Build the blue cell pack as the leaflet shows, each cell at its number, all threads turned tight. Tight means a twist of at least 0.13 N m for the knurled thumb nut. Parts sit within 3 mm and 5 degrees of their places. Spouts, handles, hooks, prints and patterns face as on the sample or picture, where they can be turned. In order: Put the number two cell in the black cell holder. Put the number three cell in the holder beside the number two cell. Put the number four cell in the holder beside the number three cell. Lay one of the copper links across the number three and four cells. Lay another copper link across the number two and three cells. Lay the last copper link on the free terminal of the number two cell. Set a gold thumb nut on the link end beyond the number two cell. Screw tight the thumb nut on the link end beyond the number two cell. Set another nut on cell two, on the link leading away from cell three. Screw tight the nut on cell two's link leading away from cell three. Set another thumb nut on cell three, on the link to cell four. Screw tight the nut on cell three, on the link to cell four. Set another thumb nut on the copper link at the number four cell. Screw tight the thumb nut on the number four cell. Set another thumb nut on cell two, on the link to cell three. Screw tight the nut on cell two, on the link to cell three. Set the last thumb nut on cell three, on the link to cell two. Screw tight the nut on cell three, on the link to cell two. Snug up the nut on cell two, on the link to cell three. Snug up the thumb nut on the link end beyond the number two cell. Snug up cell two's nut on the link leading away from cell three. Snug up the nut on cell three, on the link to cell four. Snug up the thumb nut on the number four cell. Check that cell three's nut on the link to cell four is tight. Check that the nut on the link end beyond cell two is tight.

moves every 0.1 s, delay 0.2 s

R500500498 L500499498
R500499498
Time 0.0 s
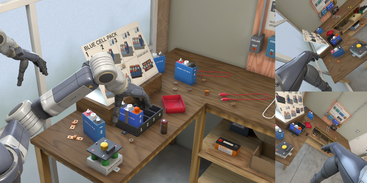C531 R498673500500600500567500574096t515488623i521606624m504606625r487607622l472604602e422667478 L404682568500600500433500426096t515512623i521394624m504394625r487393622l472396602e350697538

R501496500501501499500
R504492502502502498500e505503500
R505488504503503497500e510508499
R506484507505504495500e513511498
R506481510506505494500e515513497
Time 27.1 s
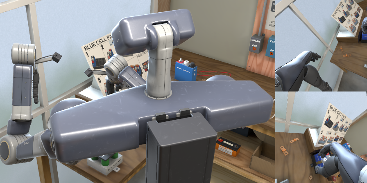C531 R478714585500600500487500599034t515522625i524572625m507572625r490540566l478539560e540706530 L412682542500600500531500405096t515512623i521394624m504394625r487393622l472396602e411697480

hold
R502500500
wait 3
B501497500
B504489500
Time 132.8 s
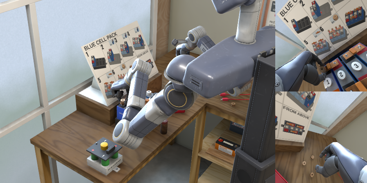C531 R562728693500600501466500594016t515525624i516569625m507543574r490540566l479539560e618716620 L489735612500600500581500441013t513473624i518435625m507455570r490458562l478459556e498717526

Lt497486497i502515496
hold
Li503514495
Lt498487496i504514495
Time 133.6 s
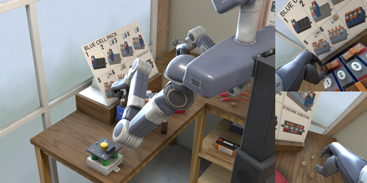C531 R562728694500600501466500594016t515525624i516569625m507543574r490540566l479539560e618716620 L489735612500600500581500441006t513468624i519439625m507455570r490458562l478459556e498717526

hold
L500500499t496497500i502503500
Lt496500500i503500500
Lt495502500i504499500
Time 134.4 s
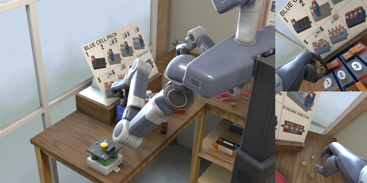C531 R562728693500600501466500594016t515525624i516569625m507543574r490540566l479539560e618716620 L489735612500600500581500441004t502467624i529441625m507455570r490458562l478459556e498717526

Lt511502500i490499500
Lt506494499i496506499
Lt502487497i501513497
Lt501484496i503516496
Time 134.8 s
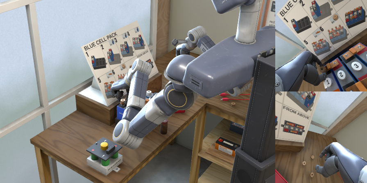C531 R562728693500600501466500594016t515525624i516569625m507543574r490540566l479539560e618716620 L489735612500600500581500441013t516473624i515435625m507455570r490458562l478459556e498717526

Lt498487497
Lt497487497
Li503514495
Lt497486496
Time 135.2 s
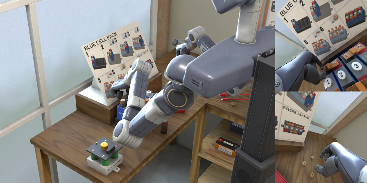C531 R562728693500600501466500594016t515525624i516569625m507543574r490540566l479539560e618716620 L489735612500600500581500441007t516469624i516439625m507455570r490458562l478459556e498717526

Lt498485496i504515495
Lt498484496i503515495
Li502516495
Lt501484497i501516495
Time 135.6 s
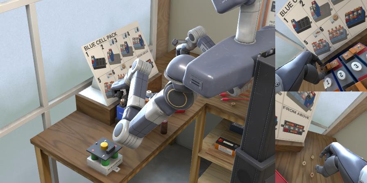C531 R562728694500600501466500594016t515525624i516569625m507543574r490540566l479539560e618716620 L489735612500600500581500441006t511468624i520440625m507455570r490458562l478459556e498717526

hold
Lt496498500i503502499
Lt495502500i503498500
Lt496504500i502497500
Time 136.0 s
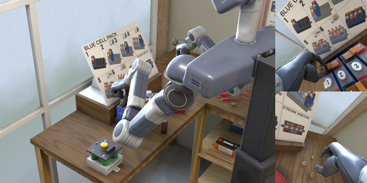C531 R562728693500600501466500594016t515525624i516569625m507543574r490540566l479539560e618716620 L489735612500600500581500441000t505464623i527444625m507455570r490458562l478459556e498717526

Lt502506500i498495500
Lt509507500i492493500
Lt514506500i487494500
Lt513503500i489497500
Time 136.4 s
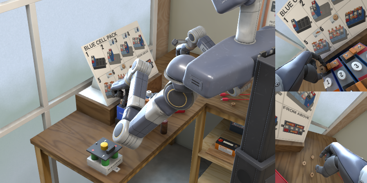C531 R562728693500600501466500594016t515525624i516569625m507543574r490540566l479539560e618716620 L489735612500600500581500441006t503468624i528440625m507455570r490458562l478459556e498717526

Lt508497499i494503499
Lt503490498i499511498
Lt501485497i502515497
Lt497487497i502515497
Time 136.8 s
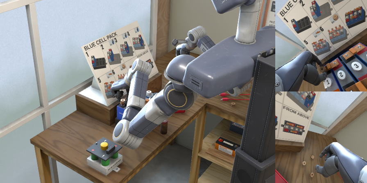C531 R562728693500600501466500594016t515525624i516569625m507543574r490540566l479539560e618716620 L489735612500600500581500441010t517471623i516436625m507455570r490458562l478459556e498717526

Lt497487497i502514496
Lt497487496i503514495
Lt497486496
Lt497485496i504515495
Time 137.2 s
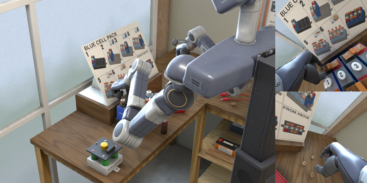C531 R562728693500600501466500594016t515525624i516569625m507543574r490540566l479539560e618716620 L489735612500600500581500441007t516469624i515439626m507455570r490458562l478459556e498717526

Lt498484496i504515495
Lt499484496
Lt500484497i502516495
Lt502484497
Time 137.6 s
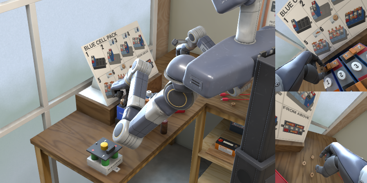C531 R562728693500600501466500594016t515525624i516569625m507543574r490540566l479539560e618716620 L489735612500600500581500441005t510468624i521440626m507455570r490458562l478459556e498717526

Lt496498500i503503499
Lt496501500i504500500
Lt496502500i504499500
Lt499504500i500497500
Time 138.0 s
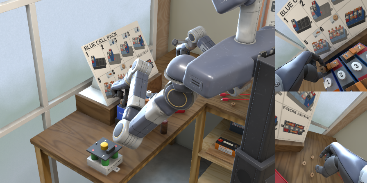C531 R562728693500600501466500594016t515525624i516569625m507543574r490540566l479539560e618716620 L489735612500600500581500441001t504465624i527442625m507455570r490458562l478459556e498717526

Lt505507500i494494500
Lt512507500i488493500
Lt515506500i488495500
Lt510500499i492500499
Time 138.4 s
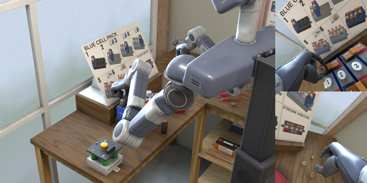C531 R562728693500600501466500594016t515525624i516569625m507543574r490540566l479539560e618716620 L489735612500600500581500441006t503468624i527439625m507455570r490458562l478459556e498717526

Lt505493498i498508498
Lt501486497i501514497
Lt501485497i502515497
Lt497487497i502514496
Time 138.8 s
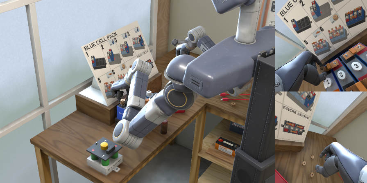C531 R562728693500600501466500594016t515525624i516569625m507543574r490540566l479539560e618716620 L489735612500600500581500441009t517470623i516438625m507455570r490458562l478459556e498717526

hold
Lt497487496i503514495
Lt497486496i504514495
Lt497485496i504515495
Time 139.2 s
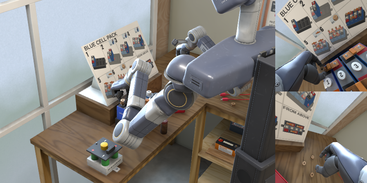C531 R562728694500600501466500594016t515525624i516569625m507543574r490540566l479539560e618716620 L489735612500600500581500441007t515469623i516439625m507455570r490458562l478459556e498717526

Lt498484496i504515495
Lt499484497i502516495
Lt501484497
Li498515495
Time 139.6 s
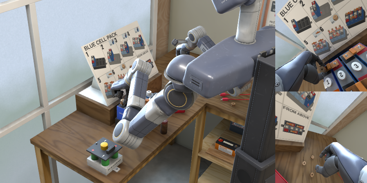C531 R562728693500600501466500594016t515525624i516569625m507543574r490540566l479539560e618716620 L489735612500600500581500441004t509467623i523440625m507455570r490458562l478459556e498717526

Lt496500500i503501500
Lt495502500i505499500
Lt497504500i503497499
Lt503506500i497495499
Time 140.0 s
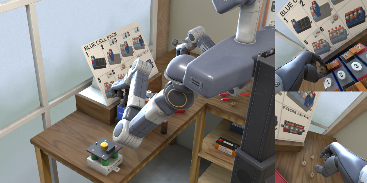C531 R562728694500600501466500594016t515525624i516569625m507543574r490540566l479539560e618716620 L489735612500600500581500441001t504465623i527443626m507455570r490458562l478459556e498717526

L501500499t510507500i490493500
Lt514506500i486494500
Lt512502500i490498500
Lt507496499i495505499
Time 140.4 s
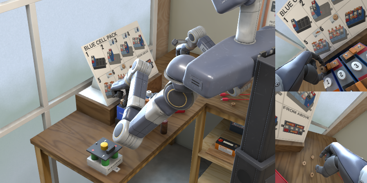C531 R562728693500600501466500594016t515525624i516569625m507543574r490540566l479539560e618716620 L489735612500600500581500441010t508471624i523437625m507455570r490458562l478459556e498717526

Lt503488498i501512498
Lt501485497i502515497
Lt497487497i502515496
Li502514496
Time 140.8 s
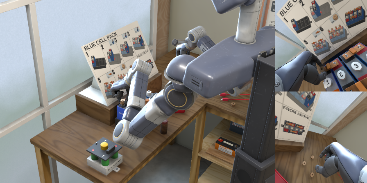C531 R562728694500600501466500594016t515525624i516569625m507543574r490540566l479539560e618716620 L489735612500600500581500441008t517469623i516438625m507455570r490458562l478459556e498717526

Lt497487496i503514495
Lt497486496i504515495
Lt497485496i504515495
Li504515495
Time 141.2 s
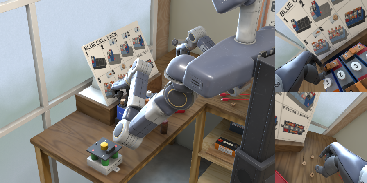C531 R562728694500600500466500594016t515525624i516569625m507543574r490540566l479539560e618716620 L489735612500600500581500441007t514469624i517439625m507455570r490458562l478459556e498717526

Lt499484497i503516495
Li501516495
Lt502484497i499516495
Lt497499500i502502500
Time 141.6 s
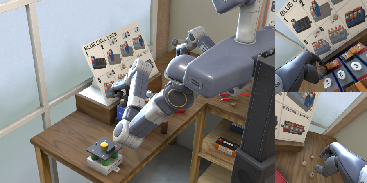C531 R562728693500600501466500594016t515525624i516569625m507543574r490540566l479539560e618716620 L489735612500600500581500441003t507466624i524441625m507455570r490458562l478459556e498717526

Lt496501500i504499500
Lt496503500
Lt500505500i499496499
Lt507507500i493493500
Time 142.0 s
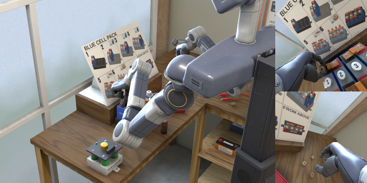C531 R562728693500600501466500594016t515525624i516569625m507543574r490540566l479539560e618716620 L489735612500600500581500441001t503465624i529442626m507455570r490458562l478459556e498717526

Lt513507500i487493500
Lt514505500i488495500
Lt509499499i493502499
Lt504491498i498509498
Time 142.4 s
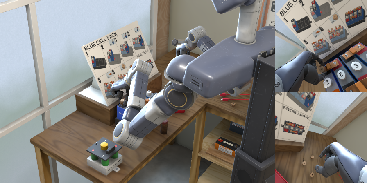C531 R562728693500600501466500594016t515525624i516569625m507543574r490540566l479539560e618716620 L489735612500600500581500441012t511472624i520435625m507455570r490458562l478459556e498717526

Lt501485497i501515497
Lt498486497i503515496
hold
Lt497487496i503514495
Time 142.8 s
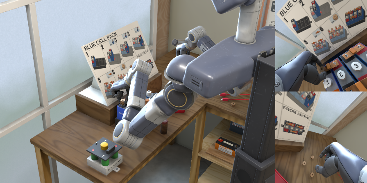C531 R562728694500600501466500594016t515525624i516569625m507543574r490540566l479539560e618716620 L489735612500600500581500441007t517469623i515438625m507455570r490458562l478459556e498717526

Li503515495
Lt497486496i503515495
Lt498485496i504515495
Lt499484497i503516495
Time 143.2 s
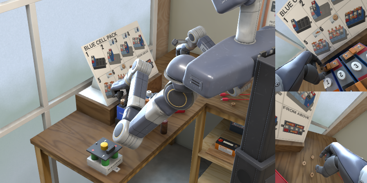C531 R562728694500600501466500594016t515525624i516569625m507543574r490540566l479539560e618716620 L489735612500600500581500441007t513469623i518439625m507455570r490458562l478459556e498717526

Lt500484497
Lt502484497i499515495
Lt497498500i501503500
Lt496501500i503500500
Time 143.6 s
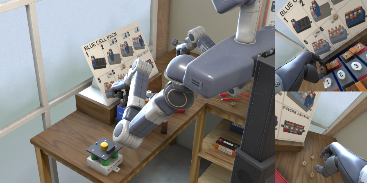C531 R562728693500600501466500594016t515525624i516569625m507543574r490540566l479539560e618716620 L489735612500600500581500441002t506465623i525442625m507455570r490458562l478459556e498717526

Lt496503500i504499500
Lt499504500i502497499
Lt505506500i496494500
Lt511507500i489493500
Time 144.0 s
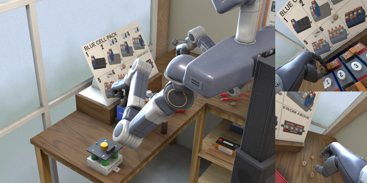C531 R562728694500600501466500594016t515525624i516569625m507543574r490540566l479539560e618716620 L489735612500600500581500441002t502466623i529442625m507455570r490458562l478459556e498717526

Lt514506500i486495500
Lt511502500i491499500
Lt506494499i496506499
Lt502487497i501513497
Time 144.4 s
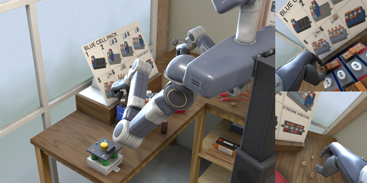C531 R562728693500600501466500594016t515525624i516569625m507543574r490540566l479539560e618716620 L489735612500600500581500441013t514473624i517435625m507455570r490458562l478459556e498717526

Lt501484496i502516496
Lt497487497
hold
Lt496487496i503514495
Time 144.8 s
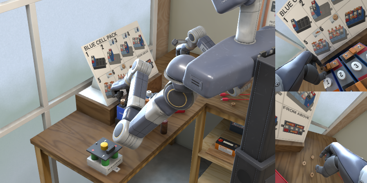C531 R562728694500600501466500594016t515525624i516569625m507543574r490540566l479539560e618716620 L489735612500600500581500441007t517469623i516439625m507455570r490458562l478459556e498717526

Lt497486496i504515495
Lt497485496i504515495
Li504515495
Lt499484497i502516495
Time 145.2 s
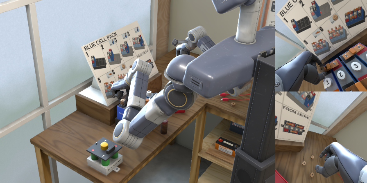C531 R562728694500600501466500594016t515525624i516569625m507543574r490540566l479539560e618716620 L489735612500600500581500441006t513468623i518439625m507455570r490458562l478459556e498717526

Lt500484497i501516495
Li499516495
Lt496499500i503502500
Lt496502500i505499500
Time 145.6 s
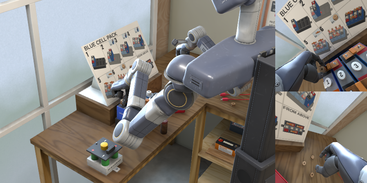C531 R562728693500600501466500594016t515525624i516569625m507543574r490540566l479539560e618716620 L489735612500600500581500441002t506465624i525441626m507455570r490458562l478459556e498717526

Lt497503500i503498499
Lt502506500i499496499
Lt509507500i492493500
Lt514507500i487494500
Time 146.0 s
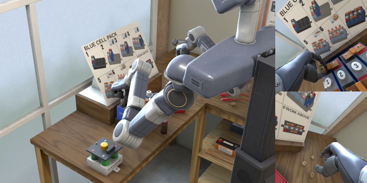C531 R562728693500600501466500594016t515525624i516569625m507543574r490540566l479539560e618716620 L489735612500600500581500441002t502466624i529442625m507455570r490458562l478459556e498717526

Lt513503500i489497500
Lt508497499i494503499
Lt503490498i499510498
Lt501485497i502515497
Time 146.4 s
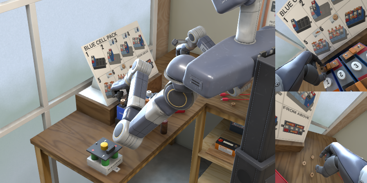C531 R562728693500600501466500594016t515525624i516569625m507543574r490540566l479539560e618716620 L489735612500600500581500441013t514473624i517435625m507455570r490458562l478459556e498717526

Lt497487497i502515497
Li502514496
Lt497487496i502514495
Lt497486496i503515495
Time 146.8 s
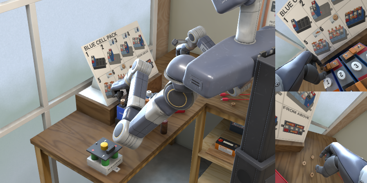C531 R562728693500600501466500594016t515525624i516569625m507543574r490540566l479539560e618716620 L489735612500600500581500441007t516469624i516439626m507455570r490458562l478459556e498717526

Lt497485496i504515495
Lt497484496i504515495
Li503516495
Lt500484497i502516495
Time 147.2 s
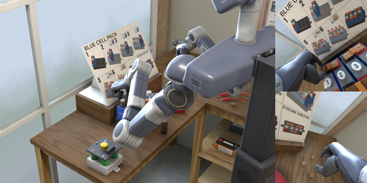C531 R562728694500600501466500594016t515525624i516569625m507543574r490540566l479539560e618716620 L489735612500600500581500441006t512468624i519439626m507455570r490458562l478459556e498717526

L500500499t502484497i500516495
Lt497498500i503503499
Lt495501500i503500500
Lt496502500i504498500
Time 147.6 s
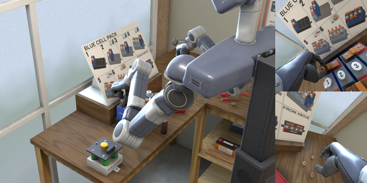C531 R562728693500600501466500594016t515525624i516569625m507543574r490540566l479539560e618716620 L489735612500600500581500441000t505464624i526443625m507455570r490458562l478459556e498717526

Lt499504500i500496500
Lt506507500i494494500
Lt512507500i488493500
Lt514506500i487495500
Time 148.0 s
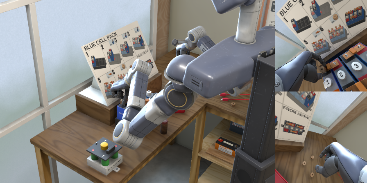C531 R562728693500600501466500594016t515525624i516569625m507543574r490540566l479539560e618716620 L489735612500600500581500441004t502467624i529440625m507455570r490458562l478459556e498717526

Lt510500499i492500499
Lt505493498i497508498
Lt502486497i502514497
Lt500485497i502515497
